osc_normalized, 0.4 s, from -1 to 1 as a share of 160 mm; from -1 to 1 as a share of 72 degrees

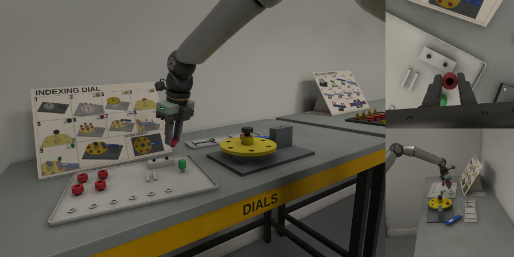R 371 -588 89, 11 -24 -96, -92 -40 0, 25. Camera 587 10 260, -42 -88 -22, -89 44 -6

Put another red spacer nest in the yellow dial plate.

[-0.673, 0.077, 0.012, -0.003, 0.000, -0.152, 1.00]
